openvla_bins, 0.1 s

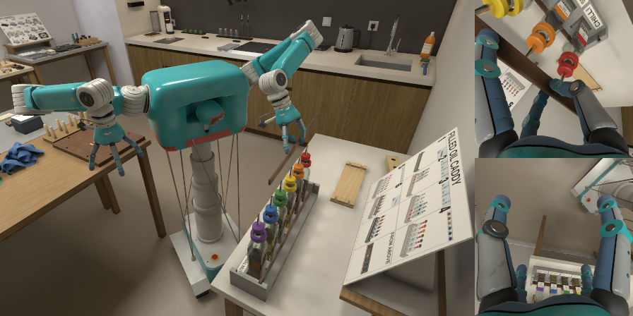R -369 7 861, 2 82 57, 88 -29 39, 126, tips 0 -73 123, 72 0 123, 0 72 123, -72 0 123. L 202 -60 955, 42 85 31, -76 14 63, 2, tips 0 2 122, 83 0 118, 0 -14 126, -84 0 117. Base. Camera 1627, -2 -82 -57

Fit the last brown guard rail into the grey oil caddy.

128 128 128 128 128 128 255 128 128 128 128 128 128 128 128 128 128 128 128 113 146 128 128 128 128 0 128 128 128 128 128 128 128 128 128 128 128 128 128 128 128
